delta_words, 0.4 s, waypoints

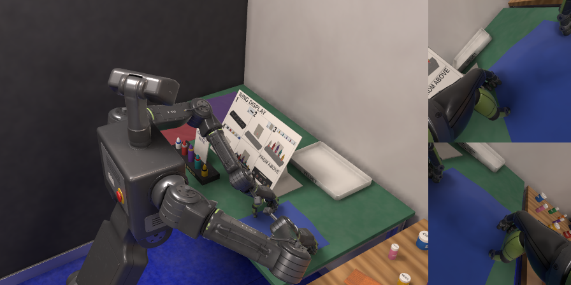R 303 1330 1176, -2 100 6, 85 -2 52, 57, tips 15 9 124, 21 79 126, 4 83 125, -12 82 122, -29 81 110. L 201 1330 1367, 0 100 2, -91 1 -42, 61, tips 15 -10 124, 21 -85 125, 4 -86 125, -13 -82 122, -29 -82 110. Base. Camera 1347, 0 59 81, 100 -1 0

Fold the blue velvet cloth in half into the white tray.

R left 1 up 2 tipnear 1 ccw 1 tipright 1 close 1t500501501i500504500m500500499r500501500l502504499 L left 1 up 3 near 1 tipaway 1 cw 1 close 4t500499500i500503500m500504500r500499500l501497499 B500500500
